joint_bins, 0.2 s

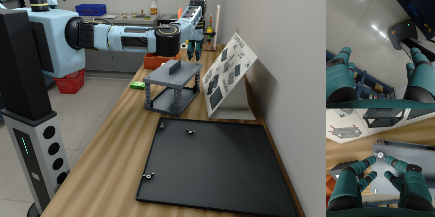R joints 77 72 -61 81 -97 106 -4, 475 -480 1052, 0 0 -100, -98 -19 0, 16, tips 19 -16 131, 19 16 131, -19 16 131, -19 -16 131. L joints 153 74 -116 127 -55 107 -64, 311 270 1173, 0 0 -100, -48 -88 0, 112, tips 19 66 131, 19 -66 131, -19 -66 131, -19 66 131. Torso joints 714. Base. Camera -597 -903 1404, 76 42 -49, 49 -87 0

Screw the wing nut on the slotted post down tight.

121 134 127 133 130 121 51 36 128 128 128 128 128 128 128 128 128 128 128 128 128 128 128 128 128 128 128 255 128 128 128 128 128 128 128 128 128 128 128 128 128 128 128 128
